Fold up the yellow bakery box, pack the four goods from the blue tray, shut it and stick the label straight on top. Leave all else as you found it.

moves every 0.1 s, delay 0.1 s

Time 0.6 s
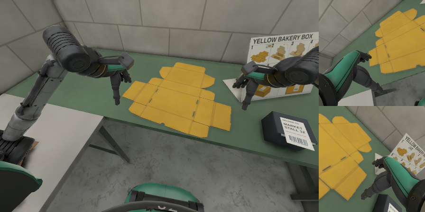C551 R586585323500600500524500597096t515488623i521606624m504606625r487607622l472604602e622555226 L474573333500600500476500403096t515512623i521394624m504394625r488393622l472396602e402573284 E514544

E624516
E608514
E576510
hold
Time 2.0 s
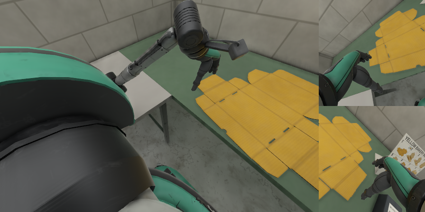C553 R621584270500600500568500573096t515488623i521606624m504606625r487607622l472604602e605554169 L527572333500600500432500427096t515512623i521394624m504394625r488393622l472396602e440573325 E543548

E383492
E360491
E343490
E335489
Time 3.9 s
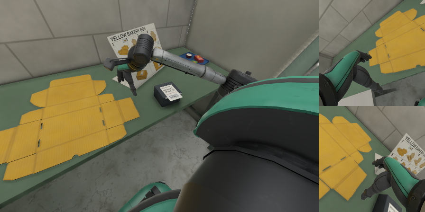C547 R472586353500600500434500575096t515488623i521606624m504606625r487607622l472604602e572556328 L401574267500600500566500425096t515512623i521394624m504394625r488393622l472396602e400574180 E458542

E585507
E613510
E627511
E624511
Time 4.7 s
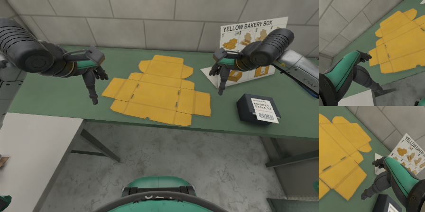C553 R565584339500600500504500600096t515488623i521606624m504606625r487607622l472604602e620554252 L453572326500600500496500400096t515512623i521394624m504394625r488393622l472396602e393572263 E502546

hold
hold
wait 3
R499500500500500501500
R494501500500500504500
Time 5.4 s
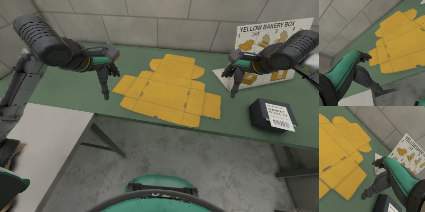C553 R569584337500600500507500600096t515488623i521606624m504606625r487607622l472604602e621554248 L457572327500600500493500400096t515512623i521394624m504394625r488393622l472396602e394572266 E504546

R486502500499501508500
R476504501498502513500e497505504
R467504501498502519500e496505505
R458503500497503525500e495507505
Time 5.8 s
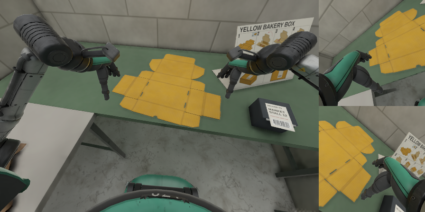C553 R561585337486599498509503600096t515488623i521606624m504606625r487607622l472604602e619556250 L457572327500600500493500400096t515512623i521394624m504394625r488393622l472396602e394572266 E504546

R450501498494505530500e494510506
R444496497491507535500e492512507
R439491496488508540500e490514508
R436484495484510545500e489515508
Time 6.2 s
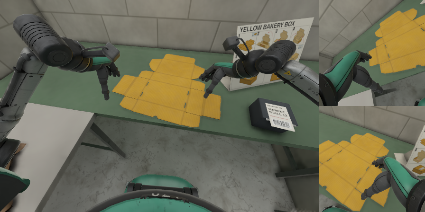C553 R538584336443582492512518598096t515488623i521606624m504606625r487607622l472604602e616561253 L457572327500600500493500400096t515512623i521394624m504394625r488393622l472396602e394572266 E504546

R436476495479511549500e488516508
R440468496473512552500e486517509
R446461499467513554500e484518509
R454457504460514556500e482519508
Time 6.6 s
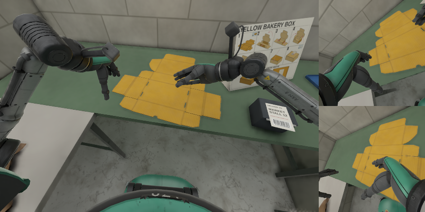C553 R510571334403521488502555584096t515488623i521606624m504606625r487607622l472604602e610568257 L457572327500600500493500400096t515512623i521394624m504394625r488393622l472396602e394572267 E504546

R464457510454513558500e480520508
R475461517449512559500e478521507
R484469524444510559500e476521507
R492480530440508559500e475520506 L500499500
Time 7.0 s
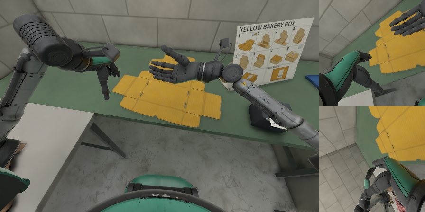C553 R497551341420443521453580538096t515488623i521606624m504606625r487607622l472604602e601576260 L457572327500600500493500400096t515512623i521394624m504394625r488393622l472396602e394572267 E504546

R497495534437506559500
R499512535434505560500
R500526534433506561500
R503535532435509559500
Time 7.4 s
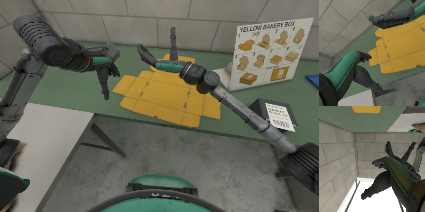C553 R498551357480449584403524491096t515488623i521606624m504606625r487607622l472604602e589584262 L457572327500600500493500400096t515512623i521394624m504394625r488393622l472396602e394572267 E504546

R508536528442512554500e475511505
R516531524451517546500e480507506
R524524519459520538500e483504506
R527521513463521531500e486502506
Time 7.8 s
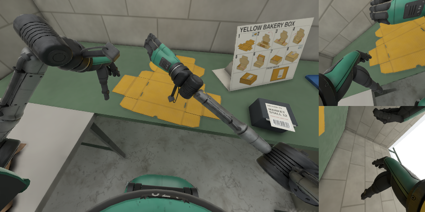C553 R504568369512523597415453522096t515488623i521606624m504606625r487607622l472604602e580588264 L457572327500600500493500400096t515512623i521394624m504394625r488393622l472396602e394572267 E504546

R526520506466520526500e487500507
R521521498468519523500e488500507
R516521491469517521500e489500506
R511520486470516519500e489500506
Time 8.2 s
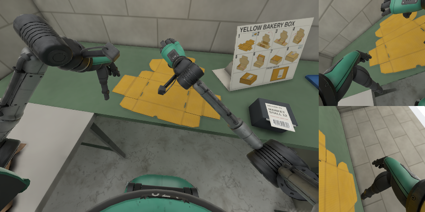C553 R514579369518571568448448567096t515488623i521606624m504606625r487607622l472604602e576588267 L457572327500600500493500400096t515512623i521394624m504394625r488393622l472396602e394572267 E504546

R508517482472514516500e489499506
R506514480475513513500e490500505
R505511479478511511500e490500504
R506508481481511509500e490500503
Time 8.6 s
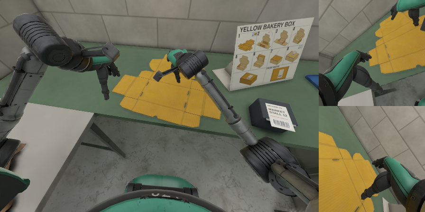C553 R517587360510594533474470592096t515488623i521606624m504606625r487607622l472604602e571588268 L457572327500600500493500400096t515512623i521394624m504394625r488393622l472396602e394572267 E504546

R506505483483510507500
R506503485486508506500
R506502487489507504500
R505501490491506503500
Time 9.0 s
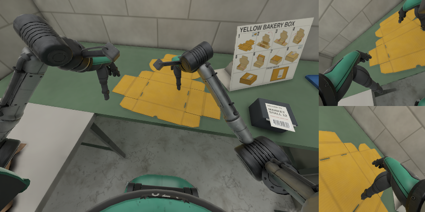C553 R519590352502599511489490599096t515488623i521606624m504606625r487607622l472604602e568588269 L457572327500600500493500400096t515512623i521394624m504394625r488393622l472396602e394572267 E504546

R503500493494504502500
R501500496496502501500
R501500498
hold
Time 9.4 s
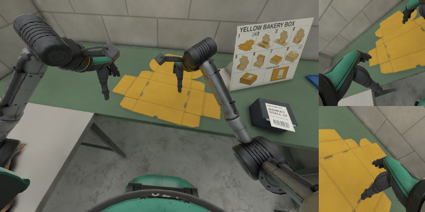C553 R520590349500600502494498600096t515488623i521606624m504606625r487607622l472604602e567588269 L457572327500600500493500400096t515512623i521394624m504394625r488393622l472396602e394572267 E504546

hold
hold
R498506500e505500499 L501510511500505500500
R496512500e510499499 L503520523500510500500
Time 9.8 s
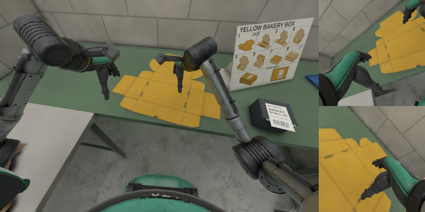C553 R520591349500600502494498600096t515488623i521606624m504606625r487607622l472604602e568588270 L457573329500600500490500400096t515512623i521394624m504394625r488393622l472396602e394573266 E504546

R496515501e508500497 L504527532501514500500
R497514501e503502496 L504530536501515499500
R496515500e500504494 L504532537501516499500
R496515500500501500500e500505494 L504532537501516499500
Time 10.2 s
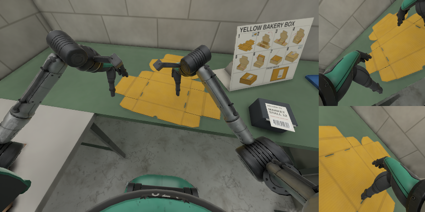C553 R518597349500600502494498600096t515488623i521606624m504606625r487607622l472604602e570589268 L458585343500600500470500405096t515512623i521394624m504394625r488393622l472396602e396575266 E504546

R496515500 L504531537502516500500
R495515500 L504532537502516500500
R496514500 L504531537501516499500
R496514500 L505531536501516499500
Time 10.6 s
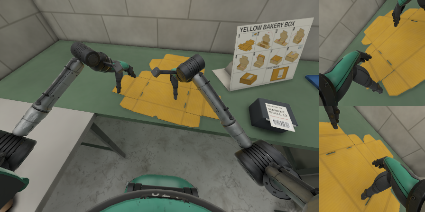C553 R516603349500600502495498600096t515488623i521606624m504606625r487607622l472604602e569590266 L460598358501600501448501414096t515512623i521394624m504394625r488393622l472396602e402576271 E504546

R496515500501500501500 L505529534501515499500
R496514500 L504524529502512499500
R498509500 L502514517502507500500
L501505506
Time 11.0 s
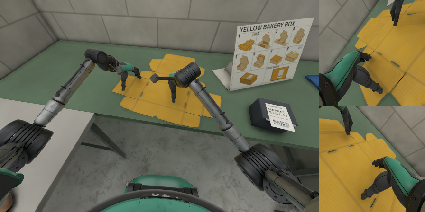C553 R515609349500600503495497600096t515488623i521606624m504606625r487607622l472604602e569592264 L462608370502600502435502424096t515512623i521394624m504394625r488393622l472396602e409576277 E504546

hold
hold
hold
hold
R500509501 L500509501
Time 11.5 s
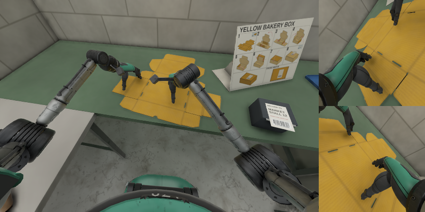C553 R515609349500600503495497600096t515488623i521606624m504606625r487607622l472604602e569592264 L462608370501600502434503425096t515512623i521394624m504394625r488393622l472396602e409577277 E504546

R499517501 L501517501
R499518500 L501518500
R500512500 L501512500
R500509500 L500509500
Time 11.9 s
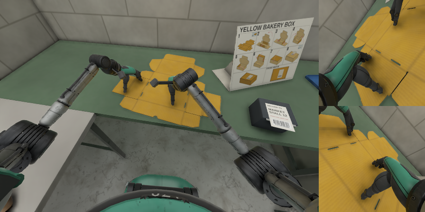C553 R515615350500600503495497600096t515488623i521606624m504606625r487607622l472604602e569593262 L462614371502600502434503425096t515512623i521394624m504394625r488393622l472396602e410578277 E504546

R500509500 L500511499
R500509501 L500515499
R500511501 L500518499
R500511501 L499518499t501498501m500498501
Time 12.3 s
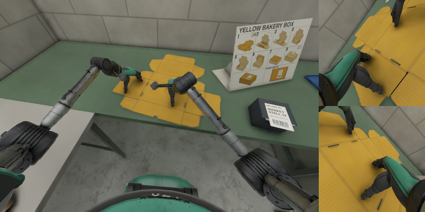C553 R515617351499600503495497600096t515487623i521606624m504606625r487607622l472604602e569593263 L462614372502600504435504424096t514514622i521394624m504395625r488393622l472396602e410579278 E504546

Lt501497501
Lt501496501
Lm500497501
Lt502495502
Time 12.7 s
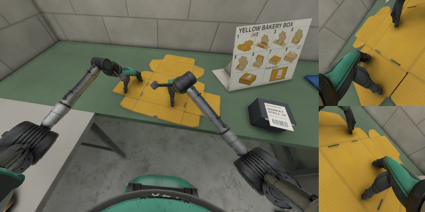C553 R514617351499600503495497600096t514487623i521606624m504607625r487607622l472604602e568593263 L462614372502600504435504424096t514515622i521394624m504395625r488393622l472396602e410579278 E504546

Rt501501500 Lt502494502m501496501
Rt501502501
Lt502494502
Rt502502501 Lt502493502 B495501499
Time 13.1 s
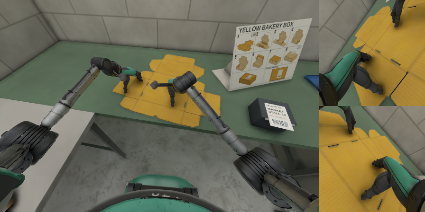C553 R515617351499600502495497600096t514487623i521606624m504607625r487607622l472604602e568593263 L462614372502600504435504424096t515514622i521394624m504394625r488393622l472396602e410579278 E504546

Rt502502501 B483504496
B467508493
B454511491
Rt503494498 Lt510499501 B449513491
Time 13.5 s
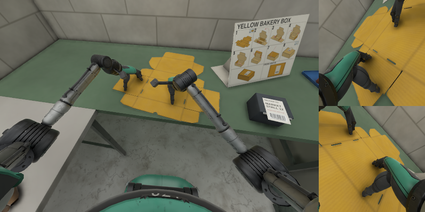C554 R514616351499600501495499600095t515496625i521606624m504607625r487607622l472604602e567592263 L462614372500600503434502425096t506507623i521394624m504386624r488393622l472396602e410578278 E504546

Rt502491497 Lt513501501m501506501 B452512491
Rt502490497 Lt514504500m500509502 B463509493
Rt502491498 Lt516508499m500509502 B480504496
Rt502492498 Lt517509498m500508501
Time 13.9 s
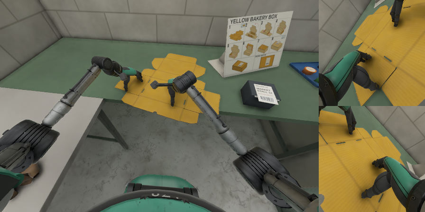C553 R515617351500600502495498600096t515488623i521606624m504607625r487607622l472604602e569593264 L462614373500600504434503425096t508503624i521394624m505390625r488393622l472396602e411579280 E504546

Lt518509498m499508501
Lt517506498
Lt514501500
Rt500502500m499504500 Lt513499500m497502502
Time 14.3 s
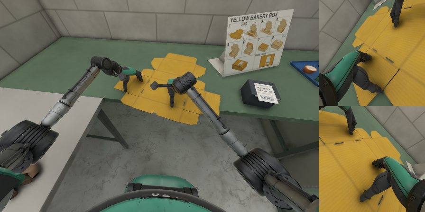C553 R514617351499600504495496600096t517483621i521606624m504604625r487607622l472604602e569593263 L462614372501600505433504426096t512510623i521394624m507395625r488393622l472396602e410578278 E504546

Rt499503501 Lt516500500
Rt499503501 Lt516500500m496503502
Rt499504501m499503500 Lt514500500
Lt512500500m495502502
Rt499505502m500502501 Lt511500500
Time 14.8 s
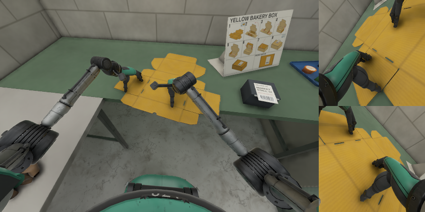C553 R514617351499600503495497600096t516484621i521606624m504607625r487607622l472604602e568593263 L462614372502600505433505426096t512509623i521394624m506395625r488393622l472396602e410578278 E504546

R500500503 L500501503500500500500t510500500m495502501
R500494503t500505502e490498494 L500495503t509500500e503495499
R500487503t498505501e482493488 L500487503t505500499e507489497
R500481500m500498500e480487485 L500481500m501498499e508483496
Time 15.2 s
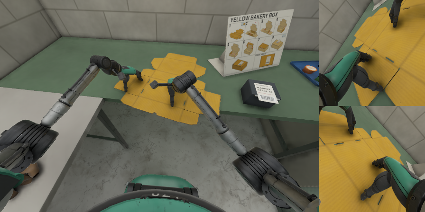C553 R514617350499600502495498600096t516489623i521606624m504608626r487607622l472604602e565593260 L463614372501600504432504427096t520509623i521394624m501396626r487393622l472396602e411578277 E504546

R500485498t499499500e481488487 L500484497t497503500m502498499e508485497
Rt500497500e483495489 L500495498t494504500m503498499e507494497
R501503500 L500503500
Lt500501500
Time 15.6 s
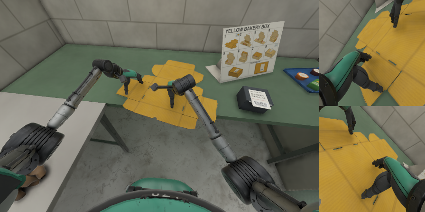C551 R515618354499600503495497600096t515488623i521606624m504607626r487607622l472604602e558597260 L463615375502600505433505426096t515511623i521394624m503394625r487393622l472396602e414581279 E504546

hold
hold
R497513495499498500500e509500499 L496514490498498500500t500501500
R494526490498495500500e520499499 L492528481497495500500
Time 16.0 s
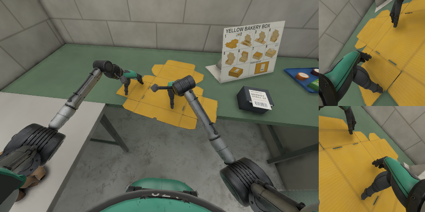C552 R515619353499600503495497600096t515488623i521606624m504607626r487607622l472604602e560597259 L463616375502600505433505426096t516512623i521394624m504394625r487393622l472396602e414581278 E504546

R493522486498493500500e525498499 L489524472497493500500t499500500
R492508483499492500500e522497499 L488508468499492500500
R491506479499491500500m501499500e516500495 L486506463498491501500
R490506479499490500500m501498500 L486505463498491501500m500506502
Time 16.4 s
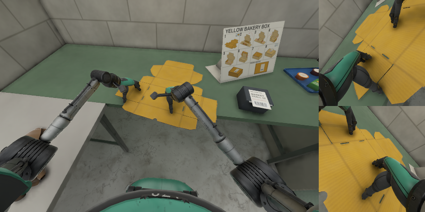C552 R512625348500600502484498599096t512489623i521606624m503608625r487607622l472604602e568596259 L458622364502600503441504419096t514512623i521394624m504389624r487393622l472396602e405585266 E504546

R491506482499492500500t504498500m501497500 L488505468498492501500t502501500m500508502
R493506486499494500500 L491504475498494500500m500509502
R496506491t506497500 L495504485498496501500m500511502
Rm501497501 Lm500511502
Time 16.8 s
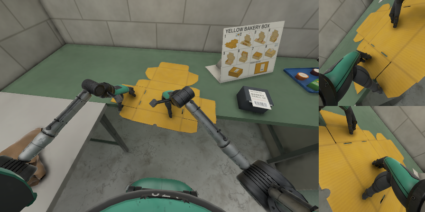C552 R509625342500600502474498597096t512489623i521606624m504608625r487607622l472604602e571597257 L454622352502600504450505414096t515513623i521394624m504389624r487393622l472396602e399586256 E504546

Rt506497499 Lm500512503
Rt507497499m501496501 L499504499t500499500m500512503
Lm500512503
Rm501495501 Lm500513502
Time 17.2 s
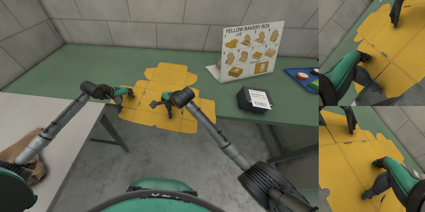C552 R509625341500600502474498596096t515487622i521606624m504608624r487607622l472604602e571597256 L454622351501600504450504413096t515512623i521394624m504391625r487393622l472396602e399585256 E504546

Rt504499500m501495502 Lm500513502
hold
Rt504500501m501494502
R498505498498499500500t503501501 L498505497m500511502
R497505496498498500500 L497505493497498500500
